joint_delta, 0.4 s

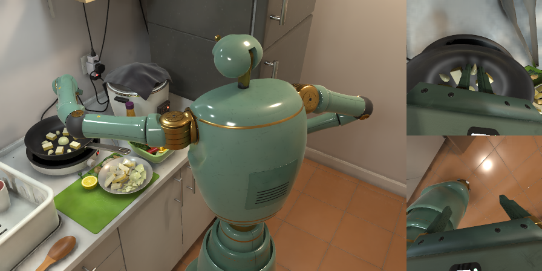R joints -17 74 -36 136 50 -77 84, 182 -321 711, 0 0 -100, 0 -100 0, 110. L joints 95 64 -87 67 123 -107 -12, 533 519 938, 0 0 -100, -77 -64 0, 17. Torso joints 287. Base. Camera -798 551 1869, 71 -33 -61, -41 -91 1

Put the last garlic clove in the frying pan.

R499501500500499501500500 L515500501501512476512512 B500500500
